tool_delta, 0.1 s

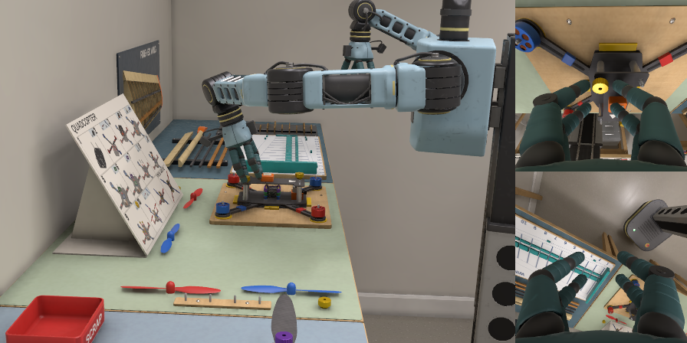R 299 255 1960, 0 100 0, 45 0 -89, 42, tips 19 -29 131, 19 29 131, -19 29 131, -19 -29 131. L -6 420 1567, 36 93 -3, 7 0 100, 28, tips 18 22 131, 19 -22 131, -19 -22 131, -19 21 131. Base. Camera 509, 1 26 97, 100 -2 0

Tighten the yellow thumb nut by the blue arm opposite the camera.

R500500500t500499501i500500500m500500500r500500500 L503509499473500430500t500500500i500499500m500500500r500501500 B500500500
